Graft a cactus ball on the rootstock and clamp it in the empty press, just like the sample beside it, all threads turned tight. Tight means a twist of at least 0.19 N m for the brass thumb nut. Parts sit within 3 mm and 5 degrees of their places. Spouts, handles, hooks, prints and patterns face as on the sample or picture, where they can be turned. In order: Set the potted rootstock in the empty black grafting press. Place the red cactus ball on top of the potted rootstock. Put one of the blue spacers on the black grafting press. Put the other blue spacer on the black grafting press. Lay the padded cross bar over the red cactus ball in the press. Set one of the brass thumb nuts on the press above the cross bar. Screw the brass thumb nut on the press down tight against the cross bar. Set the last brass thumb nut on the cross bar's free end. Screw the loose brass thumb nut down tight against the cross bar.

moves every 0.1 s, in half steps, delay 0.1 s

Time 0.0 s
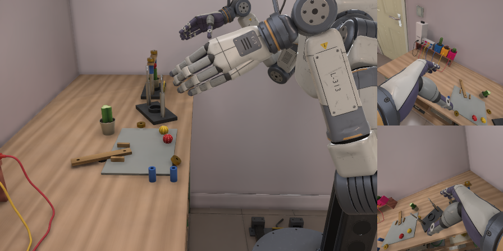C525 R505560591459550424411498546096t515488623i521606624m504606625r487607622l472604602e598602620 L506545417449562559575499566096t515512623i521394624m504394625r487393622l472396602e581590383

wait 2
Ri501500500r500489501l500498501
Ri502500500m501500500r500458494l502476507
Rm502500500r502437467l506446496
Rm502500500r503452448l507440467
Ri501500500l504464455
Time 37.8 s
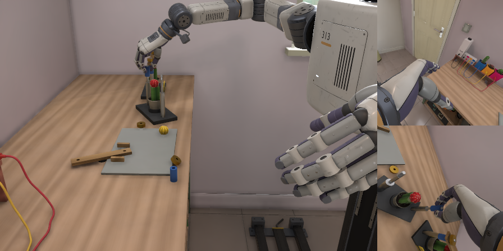C525 R461588567483593532409498458010t515534625i524559625m507561625r490543556l478542551e568535590 L534545340434562542553499585096t515512623i521394624m504394625r487393622l472396602e616590328

R500516500
hold
hold
Rt502511496i499496499
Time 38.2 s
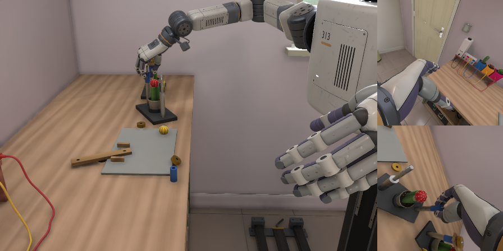C525 R461593567483593532409498458010t515534625i524559625m507561625r490543556l478542551e567535590 L534545340434562542553499585096t515512623i521394624m504394625r487393622l472396602e616590328

hold
Rt501505499i499498500m499497499
Rt499500500i500499500m500499500
Rt499498500i500502499m500502500
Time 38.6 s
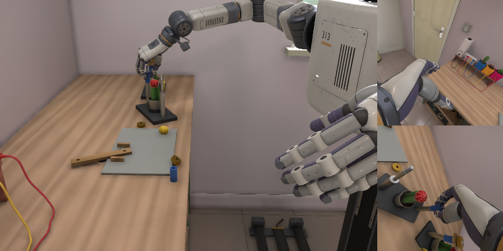C525 R461593567483593532409498458011t516534624i524560625m507561625r490543556l478542551e567535590 L534545340434562542553499585096t515512623i521394624m504394625r487393622l472396602e616590328

Rt500496500i500504500m501504500
Rt500490500i500511500m500510500r500499502l500499501
Rr500497503l501497503
Rt500495500i500505500m499504500r500498506l500499504
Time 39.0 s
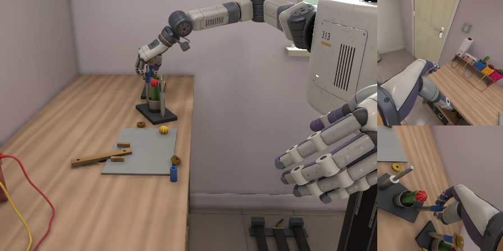C525 R461593567483593532409498458022t515529625i524565625m507566625r490542557l478541551e567535590 L534545340434562542553499585096t515512623i521394624m504394625r487393622l472396602e616590328

Rr500499504l501499503
Rr500500503l501500505
Rr500500502
Rr500500502l500500504
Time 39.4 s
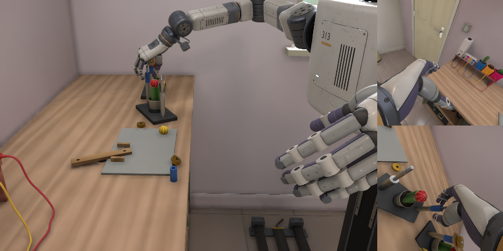C525 R461593567483593532409498458032t515524625i524570625m506570626r490540562l479539556e567535590 L534545340434562542553499585096t515512623i521394624m504394625r487393622l472396602e616590328

Rr500500502l500500502
Rr500500502
hold
R500488500r500500501
R500466500
